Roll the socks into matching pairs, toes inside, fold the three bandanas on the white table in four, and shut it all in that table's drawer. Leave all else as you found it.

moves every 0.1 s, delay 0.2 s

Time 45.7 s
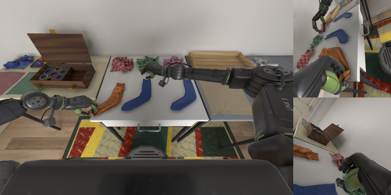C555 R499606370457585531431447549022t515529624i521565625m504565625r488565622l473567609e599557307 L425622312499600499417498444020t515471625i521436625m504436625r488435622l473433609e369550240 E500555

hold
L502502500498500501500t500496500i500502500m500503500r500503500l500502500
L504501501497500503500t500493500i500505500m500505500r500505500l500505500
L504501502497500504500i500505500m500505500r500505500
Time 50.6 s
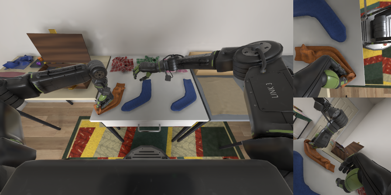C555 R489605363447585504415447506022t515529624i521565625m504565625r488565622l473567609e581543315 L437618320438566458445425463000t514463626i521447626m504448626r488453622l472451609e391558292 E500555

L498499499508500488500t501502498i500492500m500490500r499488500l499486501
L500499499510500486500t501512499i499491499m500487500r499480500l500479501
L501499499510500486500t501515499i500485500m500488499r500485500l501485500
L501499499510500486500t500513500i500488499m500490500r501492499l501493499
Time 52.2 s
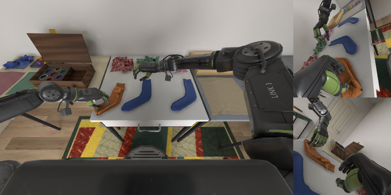C555 R489605363447585504415447506022t515529624i521565625m504565625r488565622l473567609e581543315 L440617322508600505418510444031t515476625i521430626m504431625r488431622l473429609e370554251 E500555

L500502499
hold
hold
L500496499500499501500t500505500i500495500m500495500r500494500l500495500
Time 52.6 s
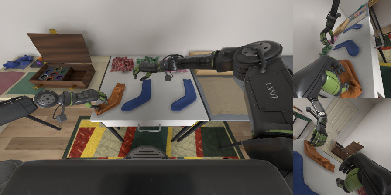C555 R489605363447585504415447506022t515529624i521565625m504565625r488565622l473567609e581543315 L439618322520597513420524445030t515476625i521430626m504431625r488431622l473429609e369553246 E500555

L500492499500498501500l500494500
L500490498499498501500
L499492497499498502500
L496496496499499503500
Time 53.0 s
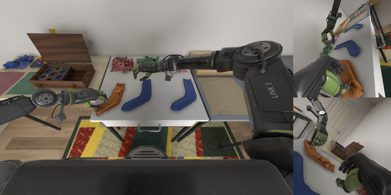C555 R489606363447585504415447506022t515529624i521565625m504565625r488565622l473567609e581543315 L439616322519597513420523444039t515480625i521426626m504426625r488425622l472424609e369552245 E500555

L494499494498499503500
L491500491498500503500
L489501488498500503500
L491502490498500503500
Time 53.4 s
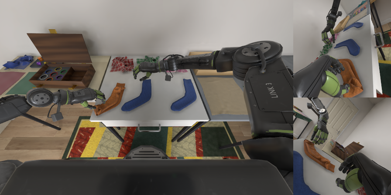C555 R489606363447585504415447506022t515529624i521565625m504565625r488565622l473567609e581543315 L436614320515598511421518442040t515481625i521425626m504426625r488425622l472423609e369551243 E500555

L494503494498500503500
L498506497498500502500
L500509499498500502500
L502512500498500502500
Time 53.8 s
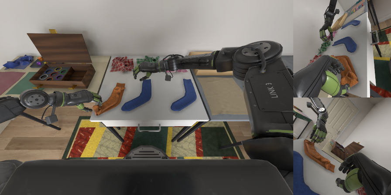C555 R489605363447585504415447506022t515529624i521565625m504565625r488565622l473567609e581543316 L432615317511599508420513442040t515481625i521425626m504426625r488425622l472423609e369549239 E500555

L502513500499500502500
L501512499499500502500
L501511499
hold
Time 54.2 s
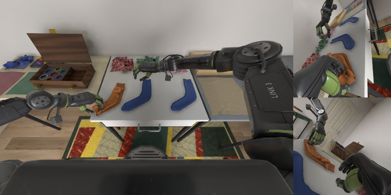C555 R489606363447585504415447506022t515529624i521565625m504565625r488565622l473567609e581543315 L432620317508600506420510441040t515481625i521425626m504426625r488425622l472423609e369550242 E500555

L501503499
hold
hold
L501496499501500500500t500496500i500504500m500504500r500504500l500504500
L501492499502500498500t500493499i500504499m500501499r500507500l500507500
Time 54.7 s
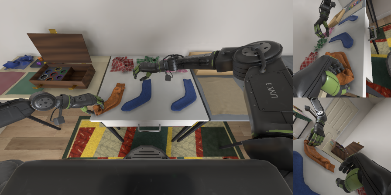C555 R489605363447585504415447506022t515529624i521565625m504565625r488565622l473567609e581543315 L432622317507600505420509441040t515481625i521425626m504426625r488425622l472423609e369551243 E500555

L501490499502500497500t500496500m500503500r500504500l500503500
L500490499502500497500t500494499i500503499m500501500r500505500l500505500
L500489499502500497500t500501500i500501500m500502500r500499500l500499500
L500489499503500497500t500497499i500501500m500501500r500503500l500504500
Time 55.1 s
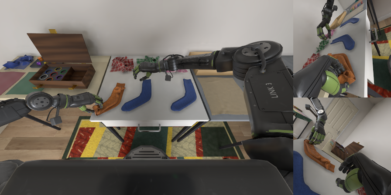C555 R489605363447585504415447506022t515529624i521565625m504565625r488565622l473567609e581543315 L433619317510599508420513441032t515476624i521430625m504428625r488430622l472428609e369550241 E500555

L498488497503500497500t500503500i500499500r500498500l500498500
L495487495503500497500
L491491493502500497500
L489497491502500497500
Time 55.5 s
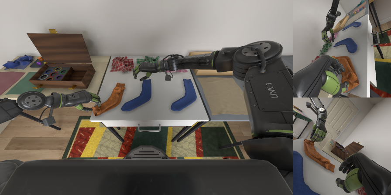C555 R489606363447585504415447506022t515529624i521565625m504565625r488565622l473567609e581543315 L432613316515598511421519442030t515475624i521430625m504429625r488431622l472429609e369548237 E500555

L489503491
L492508493501500499500
L500511498500500500500
L507512504498500502500
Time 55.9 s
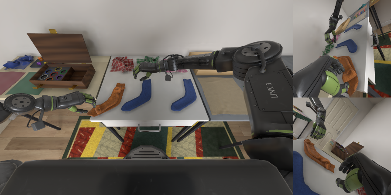C555 R489605363447585504415447506022t515529624i521565625m504565625r488565622l473567609e581543316 L427612313518597514421523443032t515477624i521430625m504429625r488430622l472427609e370545231 E500555

L510511506
L509511505498500503500
L507510503498500503500
L506509503498500503500
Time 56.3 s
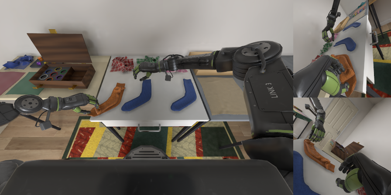C555 R489606363447585504415447506022t515529624i521565625m504565625r488565622l473567609e581543315 L429617314517598512421521442032t515477624i521430625m504429625r488429622l472427609e369547234 E500555

L504508502498500503500
L503508501498500503500
hold
L501502499
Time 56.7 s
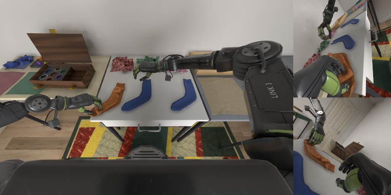C555 R489606363447585504415447506022t515529624i521565625m504565625r488565622l473567609e581543315 L431621316512599509420515442032t515477624i521430625m504429625r488429622l472427609e369549239 E500555

L501501499
Li500500501
L502501499500500501500t500507500i500492501m500493500r500492500l500493500
L502500498496501506500t500517501i500480501m500481500r500484500l501485500
L502499498491501512500i500478499m500478499r500484500
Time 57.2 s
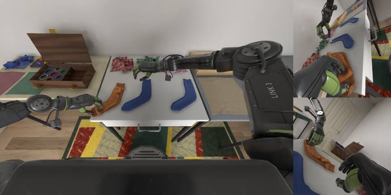C555 R489605363447585504415447506022t515529624i521565625m504565625r488565622l473567609e581543315 L431622316511599508420514442032t515477624i521430625m504429625r488429622l472427609e369550240 E500555

L502497499489500515500t500512500i500482498m500481499
L502496500490499516500i500498499m500496500l500497500
L501496500491499514500t500501500i500504501m500504501l499498499
L500496499492500512500i500506501e504503523
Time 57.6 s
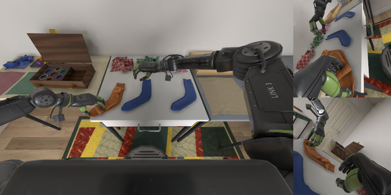C555 R489606363447585504415447506022t515529624i521565625m504565625r488565622l473567609e581543315 L431621315497600497419496442070t515493625i521408625m504408625r488413622l473413609e369552245 E500555

L500497499493500510500i500504500m500504500
L500498499495500507500
L499499498
L498500497501500499500
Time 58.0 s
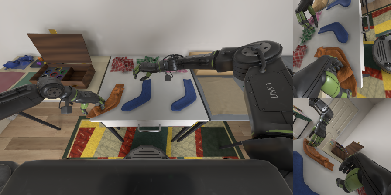C555 R489606363447585504415447506022t515529624i521565625m504565625r488565622l473567609e581543315 L430619315479597485422474443067t515494625i521412625m504411625r488412622l473414610e371555254 E500555

L498501496503500496500
L497502495505500493500
L497503496507500491500
L497505496508500489500
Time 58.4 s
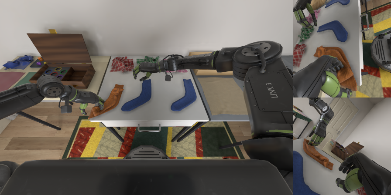C555 R489606363447585504415447506022t515529624i521565625m504565625r488565622l473567609e581543315 L429619314479597485422474443066t515494625i521413625m504412625r488412622l473414610e370554253 E500555

L497505497509501488500
L497506497509501487500
L498506498509500487500
L499506498510499487500
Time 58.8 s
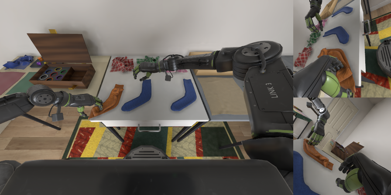C555 R489606363447585504415447506022t515529624i521565625m504565625r488565622l473567609e581543315 L428621313494600496419493442066t515494625i521413625m504412625r488412622l473414610e369551243 E500555

L499506498509500488500
L498506498508500489500
L499504499505500494500
L500502500502500498500
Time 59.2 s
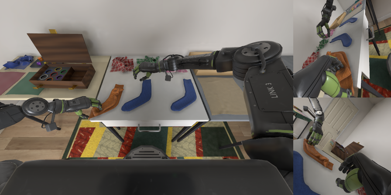C555 R489606363447585504415447506022t515529624i521565625m504565625r488565622l473567609e581543315 L428623313513599510420517442066t515494625i521413625m504412625r488412622l473414610e369548236 E500555

hold
hold
L500501498499500502500t500507499i500493500m500494500r500493500l500493498
L498501497498500503500t500514499i500486500m500487500r500488500l500488496
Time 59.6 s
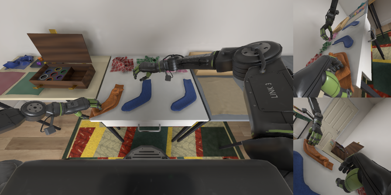C555 R489606363447585504415447506022t515529624i521565625m504565625r488565622l473567609e581543315 L428624313519597514421524443066t515494625i521413625m504412625r488412622l473414610e369548235 E500555

L498501496498500503500r500488500
L498500497498500504500l500492497
L498499497498500503500t500502500l499494497
L498500498498500502500
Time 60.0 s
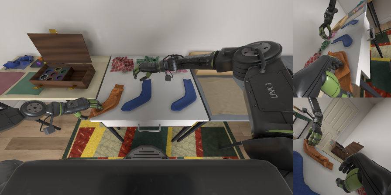C555 R489606363447585504415447506022t515529624i521565625m504565625r488565622l473567609e581543315 L427624312516598512421520442089t515505624i521400625m504402625r488401622l473405607e369548235 E500555

L499500498
L499501497
L498501497501500500500
L498502497501500499500l500501501
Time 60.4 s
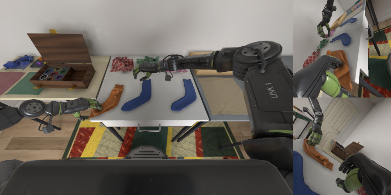C555 R489606363447585504415447506022t515529624i521565625m504565625r488565622l473567609e581543315 L426624312513599509420516442093t515507624i521399625m504399625r488399622l472400604e369547235 E500555

L499503497503500496500
L499505498505500493500l500500501
L499506499506500492500
L500507499506500491500
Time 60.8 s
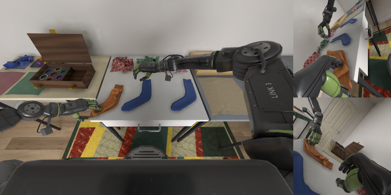C555 R489606363447585504415447506022t515529624i521565625m504565625r488565622l473567609e581543315 L425624310516598511421519442093t515507624i521399625m504399625r488399622l472400605e369547233 E500555

L500506500506500493500
L500504500504500495500
Re500497500 L500503499503500496500l500498499e500505496
L501503499503500496500
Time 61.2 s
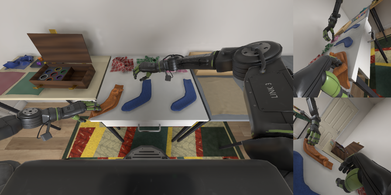C555 R489606363447585504415447506022t515529624i521565625m504565625r488565622l473567609e581543316 L425627311527594520424534445093t515507624i521399625m504399625r488399622l472401605e369548233 E500555

L501503499504500496500
L501504499503500496500
L502503500502500497500
hold
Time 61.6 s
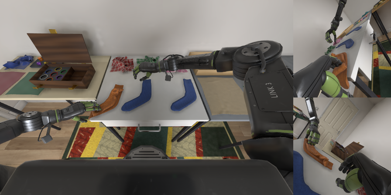C555 R489606363447585504415447506022t515529624i521565625m504565625r488565622l473567609e581543315 L425627311533591524426541446093t515507624i521399625m504399625r488399622l472399604e369551231 E500555

hold
hold
L504501498501500499500t500487500i500513500m500512500r500511500l500510504
L506501497501500498500
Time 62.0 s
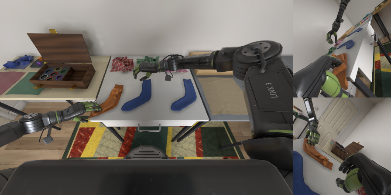C555 R489606363447585504415447506022t515529624i521565625m504565625r488565622l473567609e581543316 L425628311535590526427544447093t515507624i521399625m504399625r488399622l472399604e370554230 E500555

L505500498502500498500t500488500i500512500m500512500r500510499
L502501499t500498500i500501500m500502500r500507499l500506502
L501501500501500499500t500494500i500505500m500503500r500508500l500507501
Li500506500m500505500r500504500
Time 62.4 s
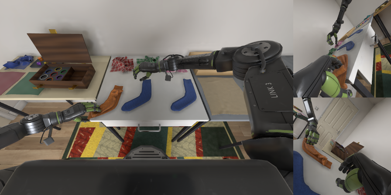C555 R489606363447585504415447506022t515529624i521565625m504565625r488565622l473567609e581543316 L427627311537589527428546448070t515495624i521410625m504410625r488410622l472409608e370556228 E500555

Lr500503500
Li500505500m500505500
Lt500497500i500502500m500501500r500503500l500502500
Lt500492500i500505500m500502500r500503500
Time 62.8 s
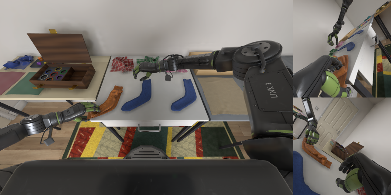C555 R489606363447585504415447506022t515529624i521565625m504565625r488565622l473567609e581543316 L427627311538588528429548448059t515489624i521415625m504414625r488417621l472416609e370557228 E500555

L501502499499500501500t500498500i500502500m500501500r500503500l500502500
L502499501497500504500t500498500i500506500m500505500r500503500l500502500
L504496502495500507500l500502500
L505495503493500510500m500505500r500502500
L505496502492500511500i500504500m500505500
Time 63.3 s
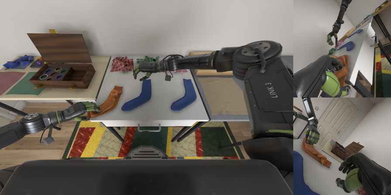C555 R489606363447585504415447506022t515529624i521565625m504565625r488565622l473567609e581543316 L427626311535590526427544447053t515485624i521417625m504416625r488420621l472419609e370556228 E500555

L505496502491500512500t500497500i500502500m500501500r500503500l500502500
L504495501490500513500t500491499i500504500m500501500l500503500
L503496501490500514500t501485498i500507500m500502500r500503500l500503500
L503496501490500514500m500503500r500502500l500503500
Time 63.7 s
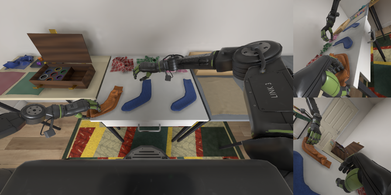C555 R489606363447585504415447506022t515529624i521565625m504565625r488565622l473567609e581543316 L428624312520597514422525443048t515484624i521421625m504420625r488423621l472420609e369552232 E500555

L503497500490500514500t501504500i500499500m500502500r500498500l500498500
L503497501490499513500t501511501m500501501l500497500
L503498501491499513500t500511501i501495500m500500501
L503498501492500512500t500504501
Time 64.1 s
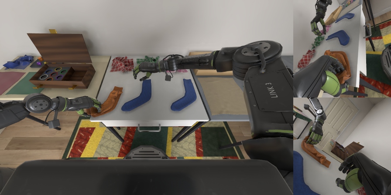C555 R489606363447585504415447506022t515529624i521565625m504565625r488565622l473567609e581543316 L428622312500600500419500441039t515478624i521425625m504423625r488424621l472422609e369551239 E500555

L501499500495500507500
Lt500499500m500499500
hold
Li500499501
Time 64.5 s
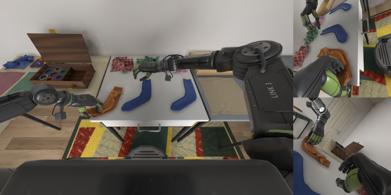C555 R489606363447585504415447506022t515529624i521565625m504565625r488565622l473567609e581543315 L428621312488599491420484441048t515485625i521422625m504423625r488422621l472420609e369551247 E500555

L501502499499500501500t500494500i500505501m500506500r500506500l500506500
L503501500497500505500t500488500i500512500m500512500r500512500l500513500
L504500502495500508500t500488500i500513500m500512500r500512500
L505500502493500509500t500489500i500514500m500512500r500512500l500512500
L506499502493500510500t500490500i500506500m500505500r500505500l501505500
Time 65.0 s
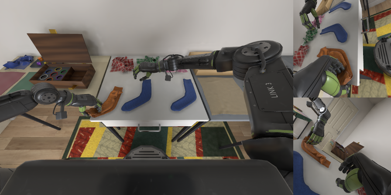C555 R489605363447585504415447506022t515529624i521565625m504565625r488565622l473567609e581543316 L429621313485598489421481442038t515479625i521426626m504427625r488428622l472426609e370551249 E500555

Re500499500 L506499503492501511500t500496500i500507500m500505500r500505500l501505500e508494532
L506499503492500511500t500496500m500504500r500503500l500503500
L507499503492500511500t500497499i499504499m500502499r500507500l500507500
L507499502492500512500t500492498i499506498m500503499r500507500l500507500
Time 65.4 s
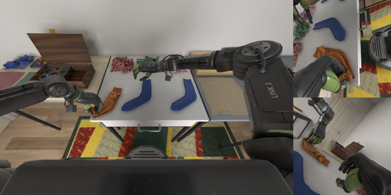C555 R489606363447585504415447506022t515529624i521565625m504565625r488565622l473567609e581543315 L430620313471593479425464445014t515467625i521438626m504438626r488438622l473437609e372550261 E500555

L507499503492500512500t500498500i500501500m500502500r500500499l500499500
L506499503492500511500i500499500r500497500l500497500
L506500503492500510500
L506500503493500510500i500499500
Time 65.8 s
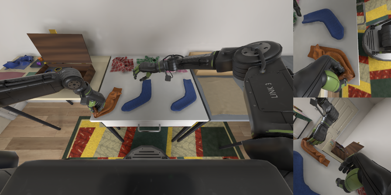C555 R489606363447585504415447506022t515529624i521565625m504565625r488565622l473567609e581543315 L432619314456584468433445450007t515464624i521443625m504441625r488445621l472443609e378548275 E500555

L506500503494500509500t499499500
L507500503495500508500
L507501503496500506500i500501500
L507501503497501504500t500499499
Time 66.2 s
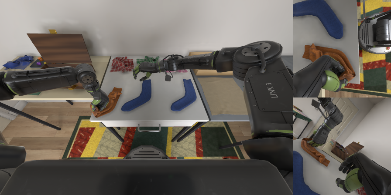C555 R489606363447585504415447506022t515529624i521565625m504565625r488565622l473567609e581543315 L433619316444572459442431457009t515465625i521441625m504442626r488441622l472439609e385547286 E500555

L506500503e510495510
L506500503500500501500t500499499
L506500503
L505500503t500499500
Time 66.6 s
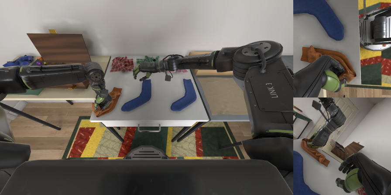C555 R489605363447585504415447506022t515529624i521565625m504565625r488565622l473567609e581543315 L436618317440567456446425461008t515465624i521442626m504442626r488441622l472439609e390546292 E500555

L503501501
hold
hold
L500499499503500495500t500505500i500494500m500494500r500494500l500494500
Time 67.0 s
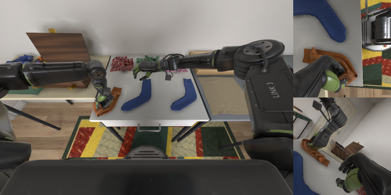C555 R489605363447585504415447506022t515529624i521565625m504565625r488565622l473567609e581542315 L437617319440566456446425461008t515465624i521442626m504442626r488441622l472439609e392545294 E500555

L500498499507500490500t500511500i500490500m500490500r500491500l500490500
L500498499509500487500t500511500r500491500l501492500
L501498499509500487500t500506500l500495500
L502499500509500487500l500498500
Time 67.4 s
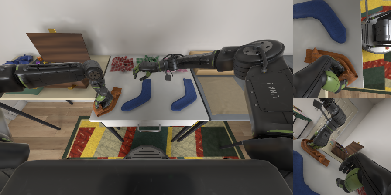C555 R489605363447585504416447506022t515529624i521565625m504565625r488565622l473567609e581542315 L438617319445573460441431457017t515469624i521437626m504437626r488436622l472434609e388545290 E500555

L502499501510500487500
L501499500510500486500
L501498499510500486500
L501498499510500486500
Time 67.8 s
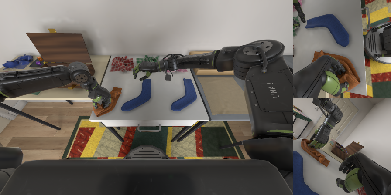C555 R489605363447585504415447506022t515529624i521565625m504565625r488565622l473567609e581542315 L439617320460587471430451449028t515475624i521432626m504432626r488431622l472429609e380547279 E500555

L500498499510500486500
L499498498510499486500
L499499497510499486500
L498500497511500486500
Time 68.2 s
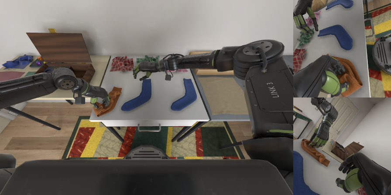C555 R489605363447585504415447506022t515529624i521565625m504565625r488565622l473567609e581542315 L440616320480597485422475443028t515475624i521432626m504432626r488431622l472429609e374549266 E500555

L498501498511500486500
L498501497510500486500
L498501497509500486500
L498502498509500487500
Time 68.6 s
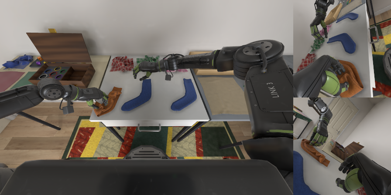C555 R489605363447585504415447506022t515529624i521565625m504565625r488565622l473567609e581542315 L440616320501600501419501441028t515475624i521432626m504432626r488431622l472429609e370551252 E500555

L498502498508500489500
L499502497507500491500
L499502498506500493500
L499502499504500496500
